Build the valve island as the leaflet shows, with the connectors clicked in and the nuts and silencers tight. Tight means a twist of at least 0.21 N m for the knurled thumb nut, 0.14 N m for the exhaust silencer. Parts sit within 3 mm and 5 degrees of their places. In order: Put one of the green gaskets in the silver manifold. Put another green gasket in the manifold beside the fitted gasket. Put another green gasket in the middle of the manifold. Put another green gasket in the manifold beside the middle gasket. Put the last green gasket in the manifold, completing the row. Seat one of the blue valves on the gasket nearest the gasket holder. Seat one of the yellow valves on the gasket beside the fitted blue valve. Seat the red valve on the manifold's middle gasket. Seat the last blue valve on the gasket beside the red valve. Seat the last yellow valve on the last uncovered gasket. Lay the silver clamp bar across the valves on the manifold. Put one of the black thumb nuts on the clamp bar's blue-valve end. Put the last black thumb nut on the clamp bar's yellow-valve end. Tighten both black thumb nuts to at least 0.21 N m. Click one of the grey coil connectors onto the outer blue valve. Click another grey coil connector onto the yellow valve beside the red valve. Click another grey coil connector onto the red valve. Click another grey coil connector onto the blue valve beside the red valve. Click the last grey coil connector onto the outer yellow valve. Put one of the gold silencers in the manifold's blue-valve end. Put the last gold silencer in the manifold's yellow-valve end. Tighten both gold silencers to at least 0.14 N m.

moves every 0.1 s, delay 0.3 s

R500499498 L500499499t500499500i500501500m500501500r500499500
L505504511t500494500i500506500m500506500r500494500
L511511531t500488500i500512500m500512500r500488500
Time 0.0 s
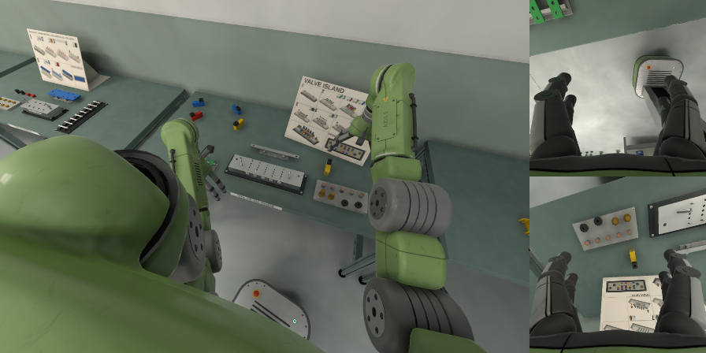C555 R575623365500600500414500552126t518426647i518574647m482574647r482426647e561575291 L444650350500600500585500448126t518574647i518426647m482426647r482574647e461615280

L516514545t500489500i500511500m500511500r500488500
L518512549i500503500m500503500r500497500
L519506545t500492502i500515502m500515502r500485502
L518498537t500504500i500502500m500502500r500498500
L515492526t500501499i500501499m500501499r500499499
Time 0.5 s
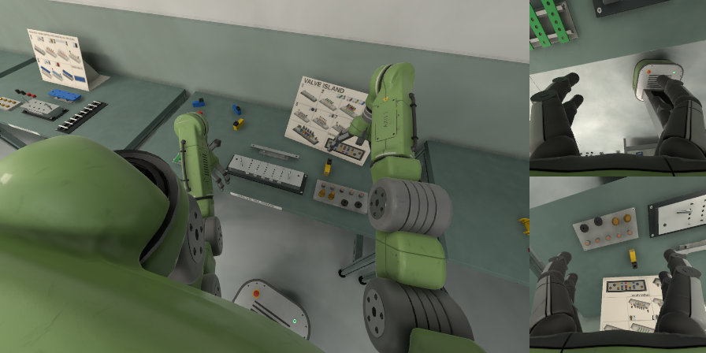C555 R575623366500600500414500552126t518426647i518574647m482574647r482426647e561575291 L448654364500600499586499448108t518562647i518438647m482438647r482561647e460618291

L512488518t500500499i500500499m500500499r500500499
L509490509501504500500t500483501i500524500m500524500r500476500
L506494502501509499500t500499500i500499500m500499500r500502500
L507498495500520498500t500503499i500493499m500493499
L509499491500533498500
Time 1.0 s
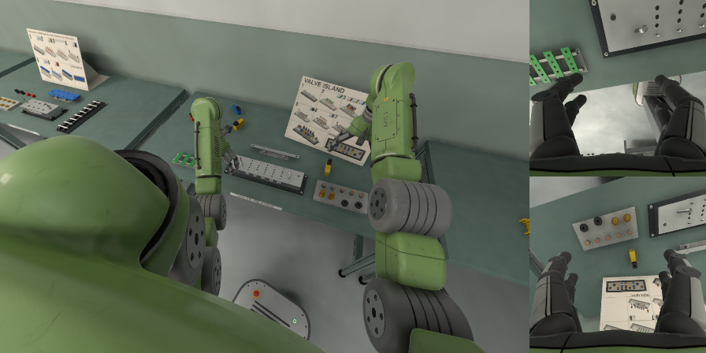C555 R575623365500600500414500552126t518426647i518574647m482574647r482426647e561575290 L456653380500600499585500448100t518559647i518444647m482444647r482556647e461617307

L512499489500544497500
L515499487500550496500
L515499486500552496500
L515499486500553496500
L515499487501554495500
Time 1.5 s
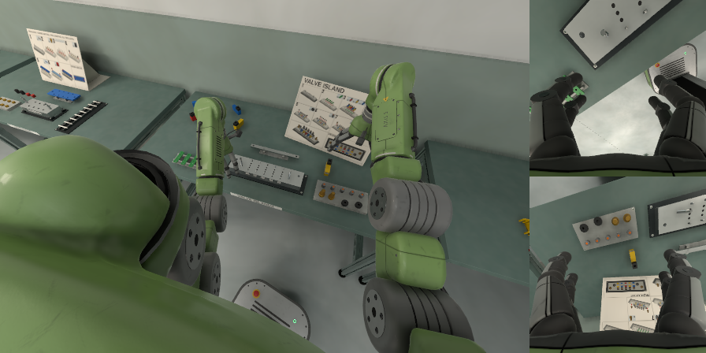C555 R575623365500600500414500552126t518426647i518574647m482574647r482426647e561575290 L461652377503600498546497411101t518559647i518442647m482442647r482559647e462615305

L515499487501553494500
L515500487502553494500
L515500486503554494500
L516499486503553493500
L515499486503552493500
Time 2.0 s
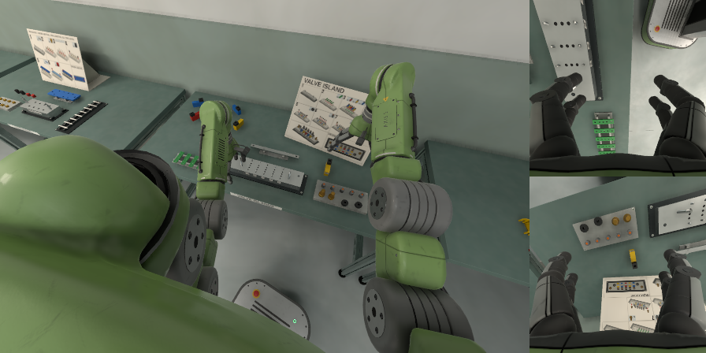C555 R575623365500600500414500552126t518426647i518574647m482574647r482426647e561575290 L469652370508600494454499411101t518559646i518442647m482442647r482559647e463610299

L515499487504553493500e502498494
L516500487505554492500
L516499487505553491500
L515499486506552491500
L515499486507552491500
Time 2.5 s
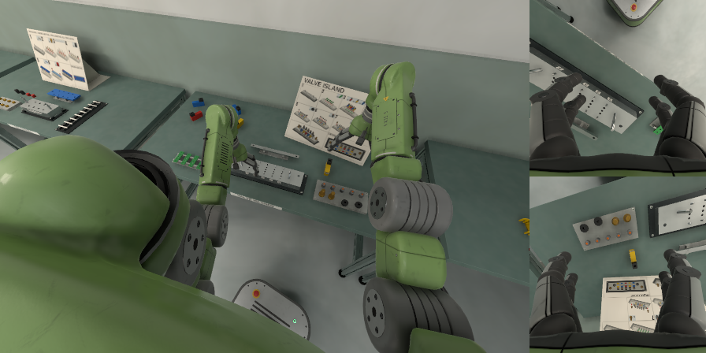C555 R575622365500600500414500552126t518426647i518574647m482574647r482426647e561574291 L477652364513599491401512488102t518559646i518442647m482442647r482559647e464606295

L515500486507553491500
L515500487508553490500
L515500487508552489500
L515499486509552489500
L515499486510552489500
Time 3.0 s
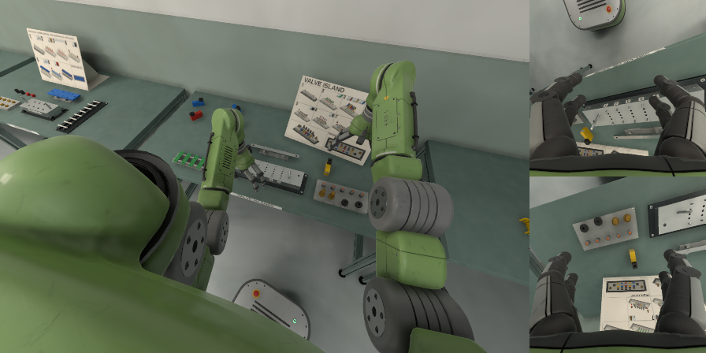C555 R575622365500600500414500552126t518426647i518574647m482574647r482426647e561575291 L484652358518597487436522574102t518559646i518442647m482442647r482559647e465604290

L515500487510549489500
L514500488509545490500
L510499490507535492500
L507499493505523494500
L504500496503513497500
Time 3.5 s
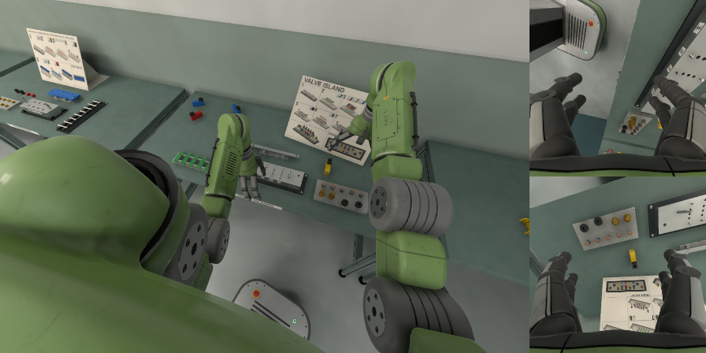C555 R575622365500600500414500552126t518426647i518574647m482574647r482426647e561574291 L492652351524596484523511597102t518559646i518442647m482442647r482559647e465606287

hold
hold
hold
hold
L500498498
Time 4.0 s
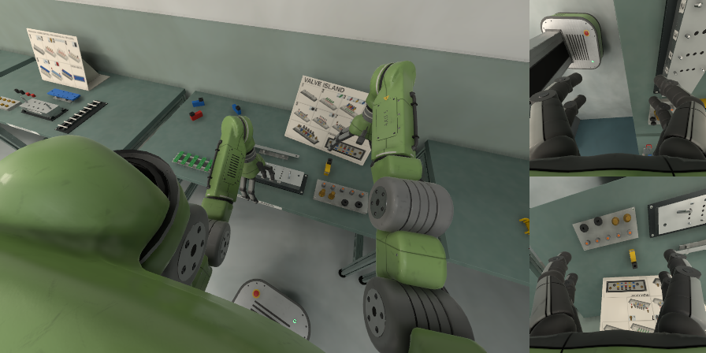C555 R575622365500600500414500552126t518426647i518574647m482574647r482426647e561575291 L495652349525595482552502585102t518559646i518442647m482442647r482559647e466606285

L500498497
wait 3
R501496498 L500496499
R501489498 L500489499
R500488498e500489501 L500488499e500500504
R500492498e500490501 L500492498e500498503
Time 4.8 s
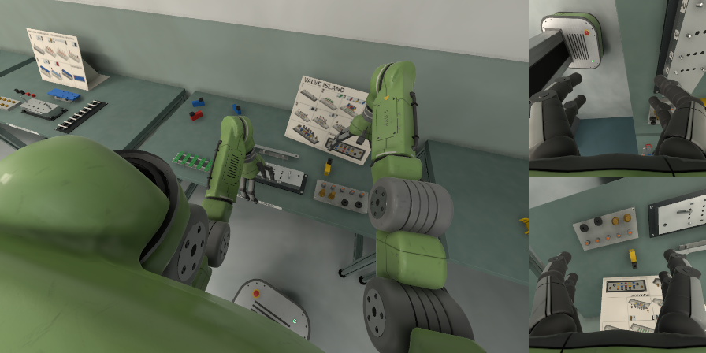C555 R575622365500600500414500552126t518426647i518574647m482574647r482426647e561575291 L495652349525595482552502585102t518559646i518442647m482442647r482559647e466606285

R500494498e500492501 L500494498e500496502
R500494499e501494501 L500494498e500494502
R500495498e500496501 L501495499e500496502
R500496498e501496501 L501496499e500496502
R501494498e500496501 L500495498e500496502
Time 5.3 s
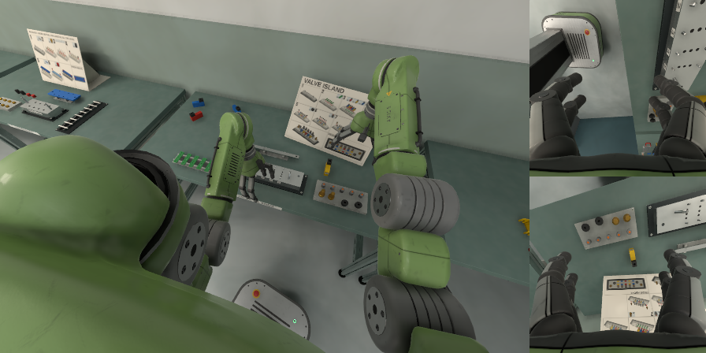C555 R575619365500600500414500552126t518426647i518574647m482574647r482426647e561572291 L495649349525595482552502585102t518559646i518442647m482442647r482559647e466607286

Re501495501 L500495498e500495501
R500494498 L500494498
hold
hold
hold
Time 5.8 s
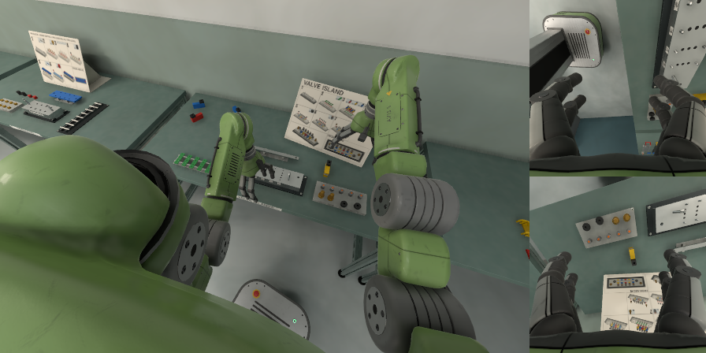C555 R575619365500600500414500552126t518426647i518574647m482574647r482426647e561572291 L495649349525595482552502585102t518559646i518442647m482442647r482559647e466606286

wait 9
L500499499
hold
hold
hold
B502503502
B507512507
B513524514
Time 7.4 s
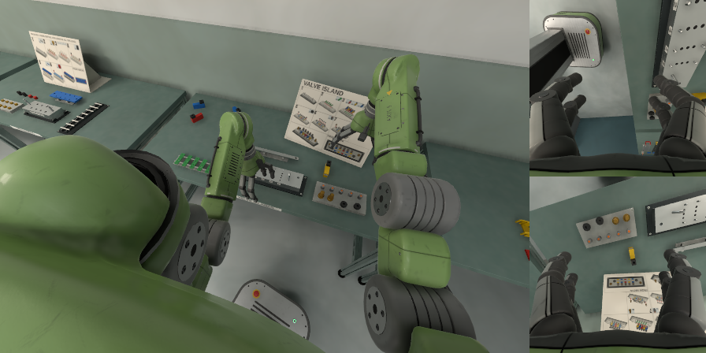C555 R575619365500600500414500552126t518426647i518574647m482574647r482426647e561571291 L495649349525595482552502585102t518559646i518442647m482442647r482559647e466606286

B519536521
B525545527
B529552531
B531557534
B530558534
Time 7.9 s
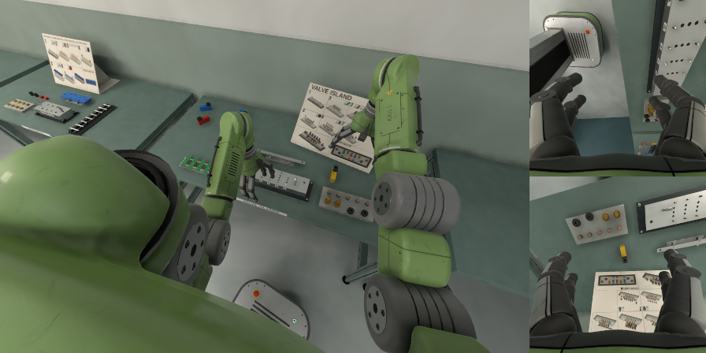C554 R574619367499600501415499552126t518426647i518574647m482574647r482426647e559571294 L494648350524595483552502585102t518559646i518442647m482442647r482559647e464606289

B529555533
B526550530
B523543526
B518533520
B512521513
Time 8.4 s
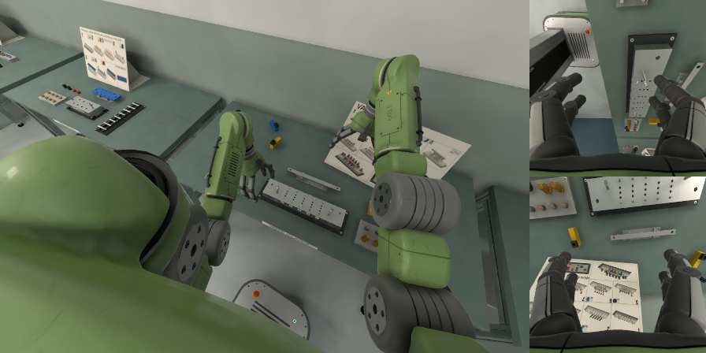C555 R575619365500600499414500552126t518426647i518574647m482574647r482426647e561571289 L495649348525595482552502585102t518559646i518442647m482442647r482559647e466606284

hold
hold
hold
hold
hold
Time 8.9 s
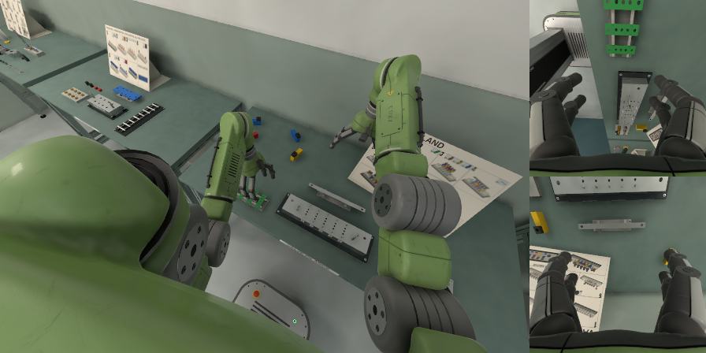C555 R576619364501600499414501552126t518426647i518574647m482574647r482426647e563571287 L496649347525595482552502585102t518559646i518442647m482442647r482559647e467606282

hold
hold
hold
hold
hold
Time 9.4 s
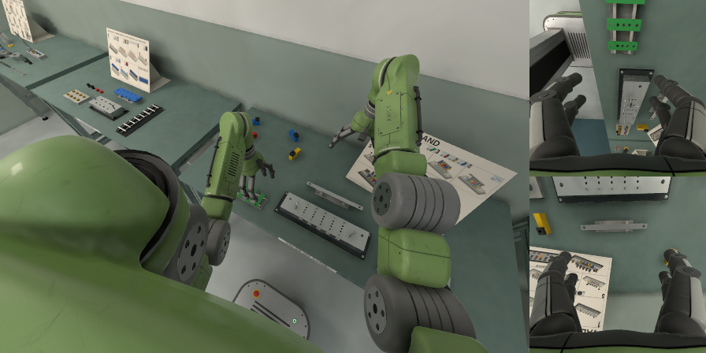C555 R575619366500600500414500552126t518426647i518574647m482574647r482426647e561571291 L495649349525595482552502585102t518559646i518442647m482442647r482559647e466606286

hold
R505510494e503514499 L504516499e500501502
R511520489 L507533500
R522527478 L507541499
R532525469 L504540499
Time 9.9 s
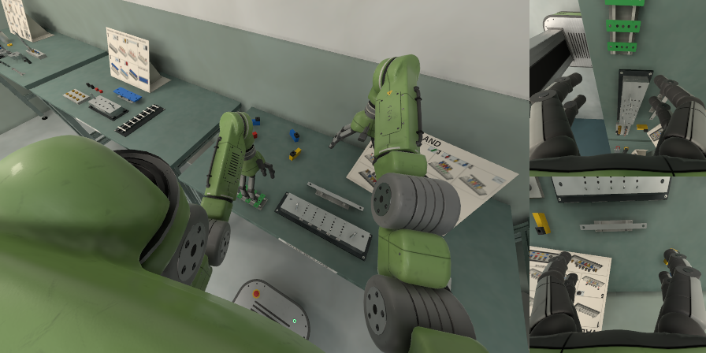C555 R575619365500600500414500552126t518426647i518574647m482574647r482426647e561571291 L495648349525595482552502585102t518559646i518442647m482442647r482559647e466606286

R540526460 L501540498
R544525456 L500536497
R546525455e516520469 L500523498
R546525456e515517471 L500509499
R545526456e515517472
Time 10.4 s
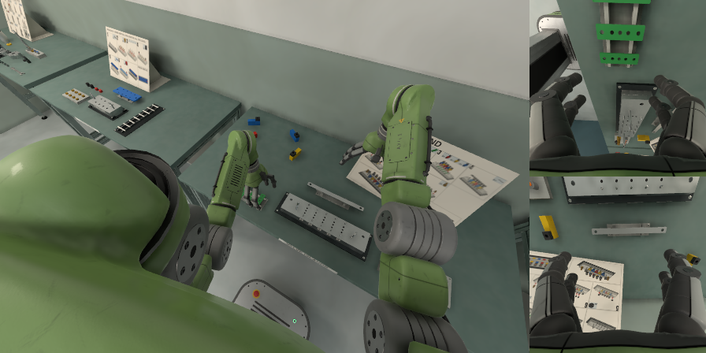C555 R588631353500600500414500552126t518426647i518574647m482574647r482426647e566585280 L497668349525595481552503585102t518559646i518442647m482442647r482559647e466615285

R545526456e514517474
R545525456e514515476
R545525457
R541526460
R536526464
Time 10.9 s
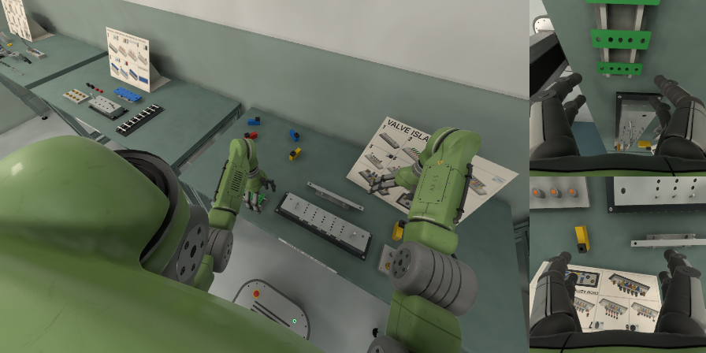C555 R611644331500600501414500552126t518426647i518574647m482574647r482426647e573595265 L497674349525595482552502585102t518559646i518442647m482442647r482559647e466618285

R527525473
R516523483
R507515492
hold
hold
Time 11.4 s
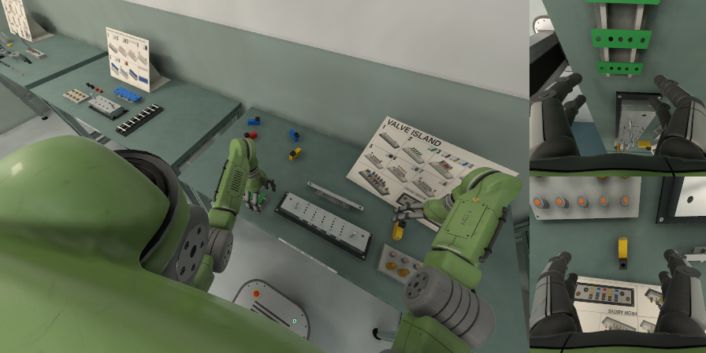C555 R631658312499600500414499552126t518426647i518574647m482574647r482426647e580602255 L497674349525595482552502585102t518559646i518442647m482442647r482559647e465618285

hold
hold
hold
R499499499
L499500500
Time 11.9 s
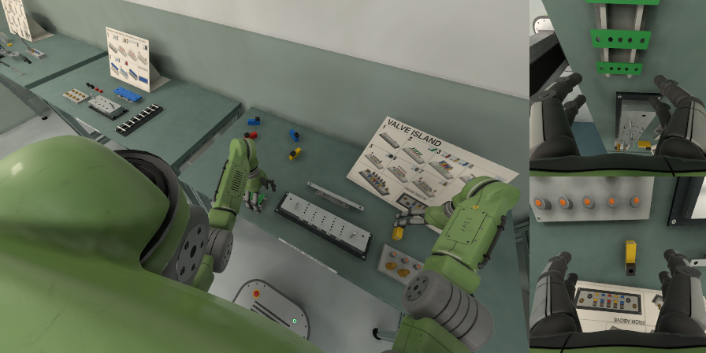C555 R633662310500600500414500552126t518426647i518574647m482574647r482426647e580604254 L497674349525595482552502585102t518559646i518442647m482442647r482559647e466618285

hold
R499499499
L499499499
hold
L499503499t500493500i500506500m500506500r500496499
L499510500500500499500t500487500i500511500m500511500r500490499
L498514500t500488500i500512500m500512500r500489500
L499513500i500512500m500512500r500488500
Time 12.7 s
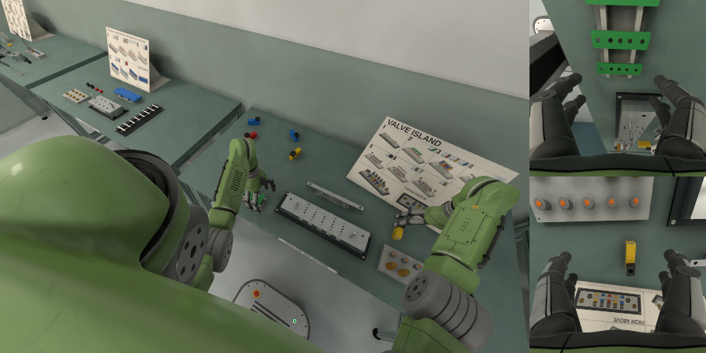C555 R633662310500600500414500552126t518426647i518574647m482574647r482426647e580604254 L497674349525595482552502585101t518559646i518442647m482442647r482559647e466618285

L499509500t500497500i500505500m500505500r500488500
Lt500497500i500505500m500505500r500495500
Lt500495500i500505500m500505500r500495500
Lt500503500i500504500m500504500r500497500
Lt500501500i500505500m500505500r500495500
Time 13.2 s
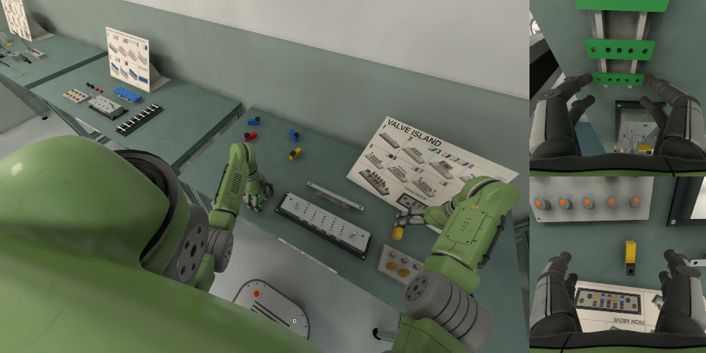C555 R633662310500600500414500552126t518426647i518574647m482574647r482426647e580604254 L497680350526595482552502585073t518545647i518456646m482456646r482542646e466620285

Li500505500m500504500r500494500
Lr500497500
Lt500498500i500503500m500502500r500497500
Lt500497500m500502500r500498500
L500493499
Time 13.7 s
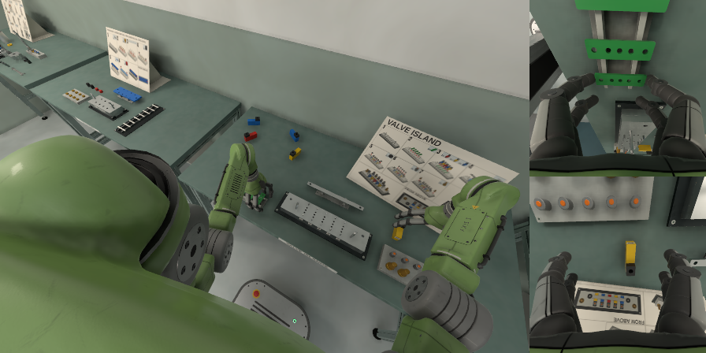C555 R633662310500600500414500552126t518426647i518574647m482574647r482426647e580604254 L497680350526595482552502585068t518545647i518461647m482463647r482536647e465620285

L501482498i500503500
L508474496t500498500
L517471494
L530471490
L543471486
L551471483
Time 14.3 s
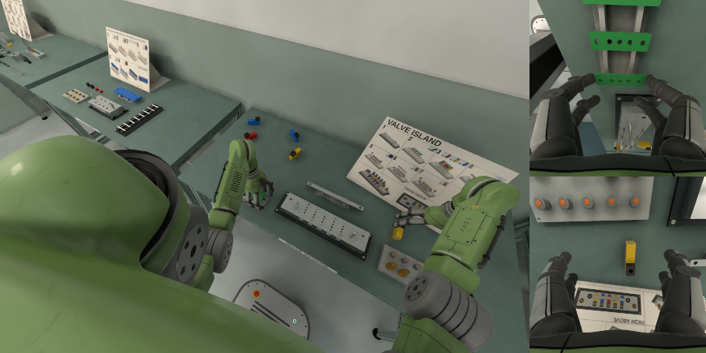C555 R633662310500600500414500552126t518426647i518574647m482574647r482426647e580604254 L498674349526595483552502585067t518545647i518461647m482465647r482534647e466618284

L554473482
L554479482
L553489482
L547501484
L538511487
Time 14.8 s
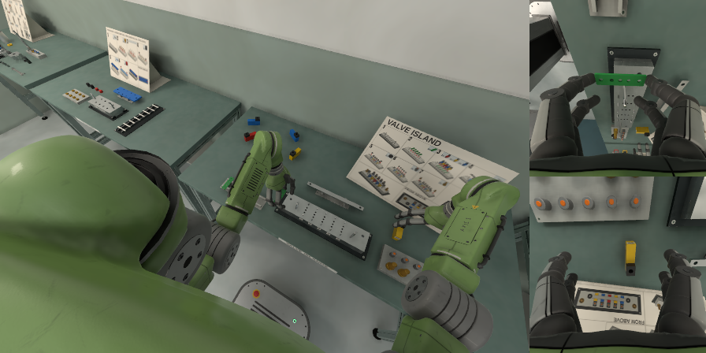C555 R633662310500600500414500552126t518426647i518574647m482574647r482426647e580604254 L520659342525595483552502585067t518545647i518461647m482465647r482534647e470615285

L525521491
L512532495
L504530498
L500517500
hold
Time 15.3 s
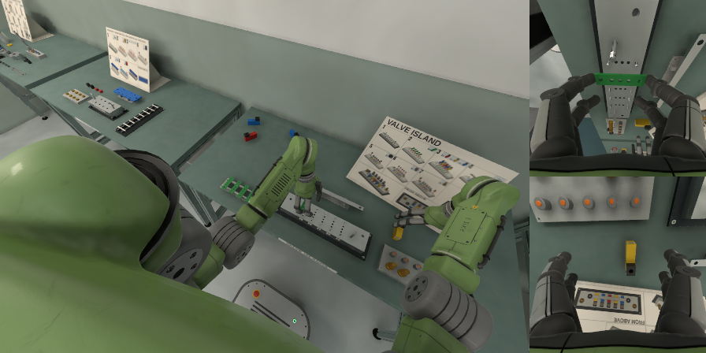C555 R633662310500600500414500552126t518426647i518574647m482574647r482426647e580604254 L542661335525595482552502585067t518545647i518461647m482465647r482534647e477618289

hold
R499499499
hold
hold
L498500500
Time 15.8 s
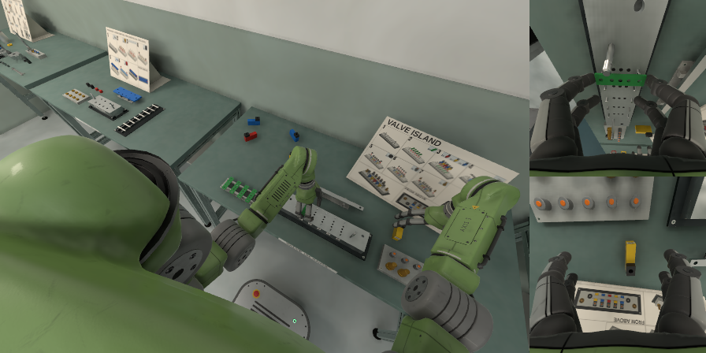C555 R633662310500600500414500552126t518426647i518574647m482574647r482426647e580604254 L543669335526595482552502585067t518545647i518461647m482465647r482534647e477621288

hold
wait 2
L500502499t500497500i500505499m500502499r500498499
L500505499i500506499r500497499
L500507500t500495500i500507499m500503500r500497500
L499506500
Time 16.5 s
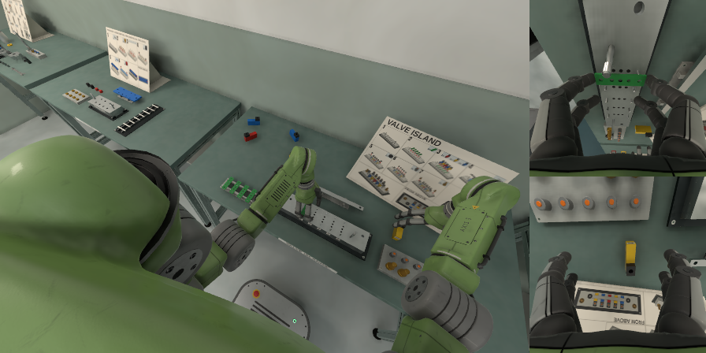C555 R633662310500600500414500552126t518426647i518574647m482574647r482426647e580604254 L543669335526595482552502585067t518545647i518461647m482465647r482534647e477621288

L499505500i500506500
L499505499
hold
Lt500497500i500505499m500499500r500501500
Lm500498500r500502500
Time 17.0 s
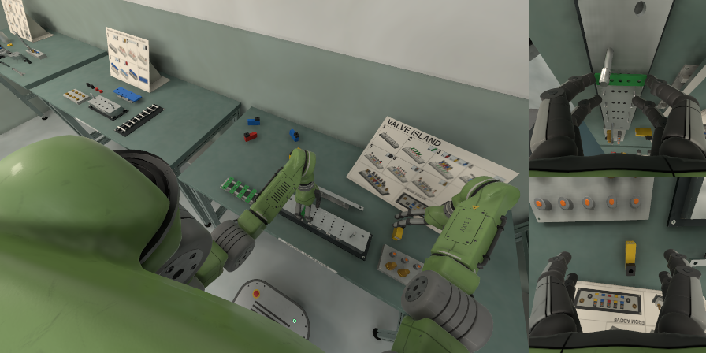C555 R633662310500600500414500552126t518426647i518574647m482574647r482426647e580604254 L543672335526595482552502585066t518544647i518462646m482468646r482531646e477622288

Lt500498500i500504499
Li500503500
L499502499t500499500i500501500m500501500r500501500
Lt500501500i500499500m500501500
Li500499500m500499500
L499502499t500502500i500498500m500498500r500503501
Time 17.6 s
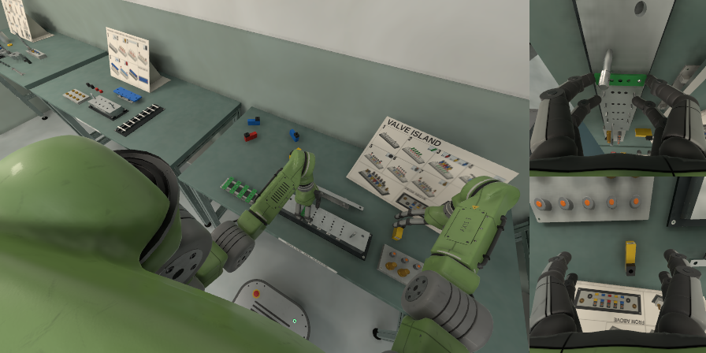C555 R633662310500600500414500552126t518426647i518574647m482574647r482426647e580604254 L543673335526595483552501585067t518545647i518462646m482466646r482531646e477623288

Lt500503500i500498500m500497500r500504501
Lt500507500i500493500m500492500r500510501
Lt500512500i500488500m500483500r500525501
Lt500514500i500484500m500479500r500527500
Li500487500m500483500r500519500
L498496500t500504500m500490500r500508500
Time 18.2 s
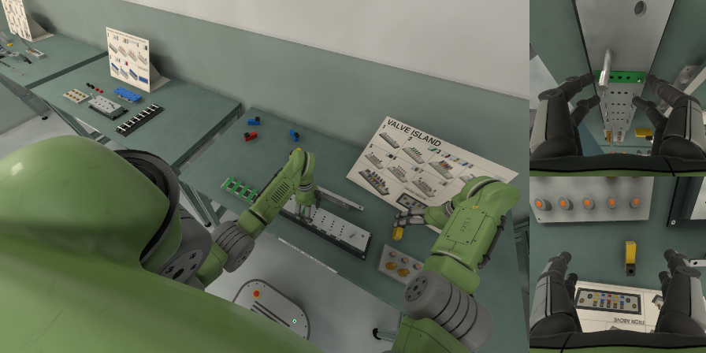C555 R633662310500600500414500552126t518426647i518574647m482574647r482426647e580604254 L543673335526595483552501585075t518549647i518458647m482464646r482534646e477623288

L494490501t500499500
L488487503t500497500
Re501501501 L477490506r500499500e493492499
L466495511
L455498516
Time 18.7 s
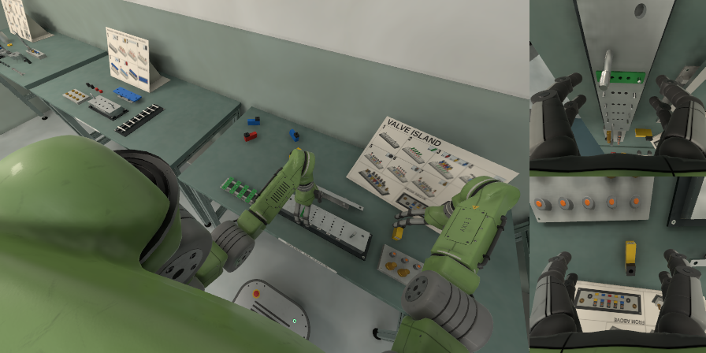C555 R633662310500600500414500552126t518426647i518574647m482574647r482426647e580604254 L542672335526595482552502585104t518561647i518441647m482442647r482560647e477622288

L448500518
L444501519
L443502519
L444504519
L446506519
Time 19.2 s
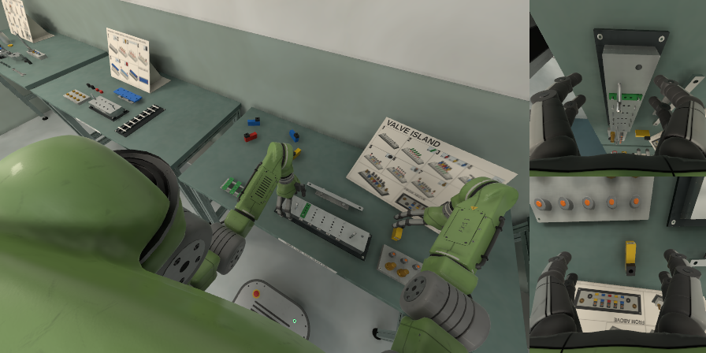C555 R633663310500600500415500552126t518426647i518574647m482574647r482426647e580605254 L524670342526595482552501585102t518559647i518441647m482441647r482559647e471621286

L450507518
L458507515
L470507510
L482506505
L492503502500500501500
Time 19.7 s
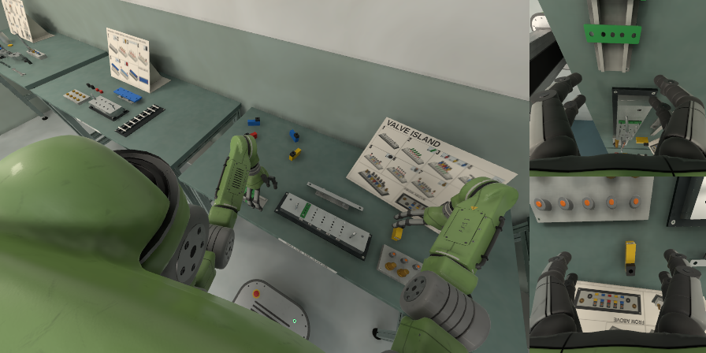C555 R633662310500600500414500552126t518426647i518574647m482574647r482426647e580605254 L496672352527595482552502585102t518559647i518441647m482441647r482559647e466619287

hold
L499499499
hold
L500502499t500496500i500503500m500504500r500496500
L500509499t500491500i500509500m500509500r500491500
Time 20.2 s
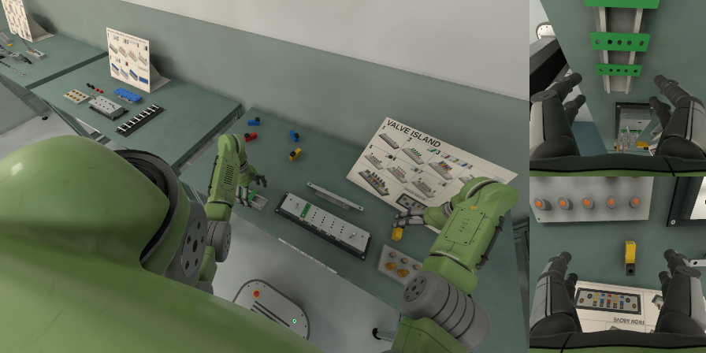C555 R633662310500600500414500552126t518426647i518574647m482574647r482426647e580605254 L488675355526595482552502585102t518559647i518441647m482441647r482559647e464618290

L500514499500500501500t500489500i500511500m500512500r500488500
L500513499t500491500i500511500m500512500r500488500
L500509499i500512500m500512500r500488500
Lt500496500i500505500m500505500r500495500
Lt500495500i500505500m500505500r500495500
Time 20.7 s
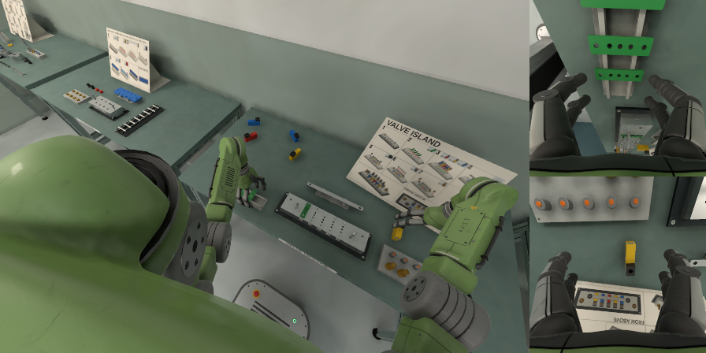C555 R633662310500600500414500552126t518426647i518574647m482574647r482426647e580605254 L488679355525595482552503585083t518549647i518450647m482451647r482549647e465620290

Lt500493500i500503500
Lt500503500i500504500m500504500r500496500
Lt500502500i500507500m500506500r500494500
Lt500501500
hold
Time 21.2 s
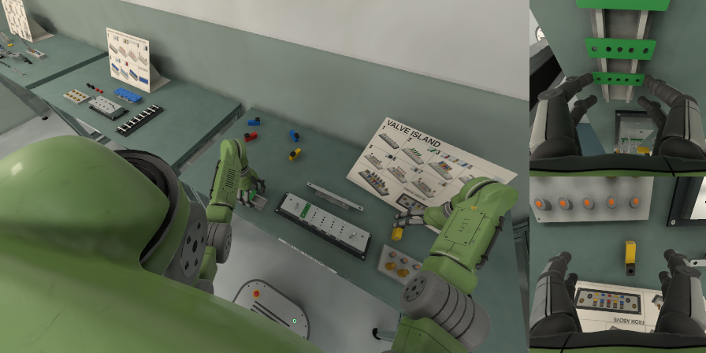C555 R633662310500600500414500552126t518426647i518574647m482574647r482426647e580605254 L488680355525595482552503585068t518542647i518458647m482460647r482540647e465621289

Li500503500
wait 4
L501490498
L504481497
L513476494
L523476490
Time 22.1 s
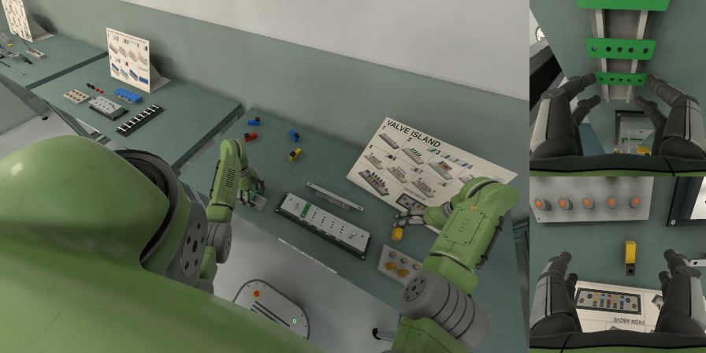C555 R633662310500600500414500552126t518426647i518574647m482574647r482426647e580605254 L488680355525595482552503585068t518545647i518462647m482466647r482535647e465621289

L537476484
L547475481
L552476478
L553476478
L554479477
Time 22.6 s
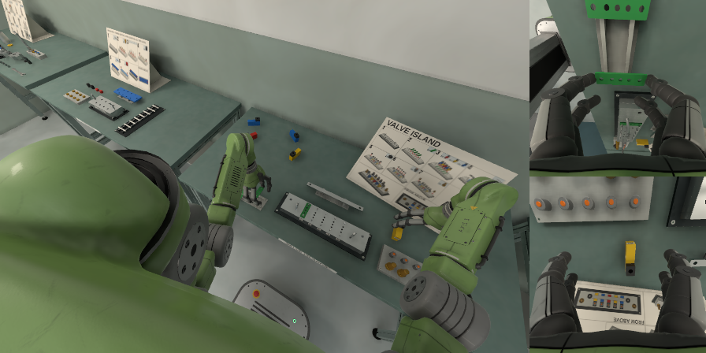C555 R633662310500600500414500552126t518426647i518574647m482574647r482426647e580605254 L497669351524595482552503585068t518545647i518462647m482466647r482535647e466618287

L555482478
Re501501501 L555490478e516499505
L553498478
L549507479
L545515481
